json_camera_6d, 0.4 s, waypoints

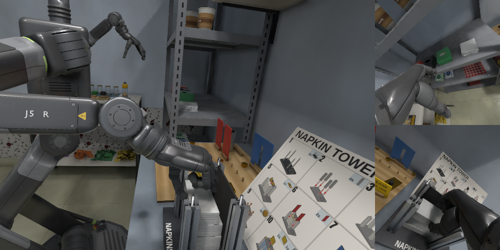R 23 140 427, 20 92 33, 97 -23 5, 32, tips 15 14 124, 15 79 126, 6 43 74, -10 40 66, -21 39 59. L -325 -412 1210, -9 95 30, -88 6 -46, 96, tips 15 12 123, 21 -106 124, 4 -106 125, -13 -107 122, -28 -104 102. Base. Camera 399, 9 -95 -30
{"right": {"position": [0.023, 0.140, 0.427], "rotation": [-0.127, -0.306, 0.944, 0.971, -0.234, 0.055], "gripper": 0.032, "thumb": [0.015, 0.014, 0.124], "index": [0.015, 0.079, 0.126], "middle": [0.006, 0.043, 0.074], "ring": [-0.010, 0.040, 0.066], "little": [-0.021, 0.039, 0.059]}, "left": {"position": [-0.325, -0.412, 1.210], "rotation": [0.460, 0.307, -0.833, -0.883, 0.062, -0.464], "gripper": 0.096, "thumb": [0.015, 0.012, 0.123], "index": [0.021, -0.106, 0.124], "middle": [0.004, -0.106, 0.125], "ring": [-0.013, -0.107, 0.122], "little": [-0.028, -0.104, 0.102]}, "base": [0.000, 0.000, 0.000]}

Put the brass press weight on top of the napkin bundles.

{"right": {"position": [0.031, 0.141, 0.429], "rotation": [-0.127, -0.304, 0.944, 0.960, -0.277, 0.040], "gripper": 0.033, "thumb": [0.015, 0.014, 0.124], "index": [0.015, 0.080, 0.126], "middle": [0.006, 0.043, 0.074], "ring": [-0.010, 0.040, 0.066], "little": [-0.021, 0.039, 0.059]}, "left": {"position": [-0.324, -0.411, 1.210], "rotation": [0.459, 0.307, -0.833, -0.883, 0.061, -0.465], "gripper": 0.096, "thumb": [0.015, 0.012, 0.123], "index": [0.021, -0.106, 0.124], "middle": [0.004, -0.106, 0.125], "ring": [-0.013, -0.107, 0.122], "little": [-0.028, -0.104, 0.102]}, "base": [0.000, 0.000, 0.000]}
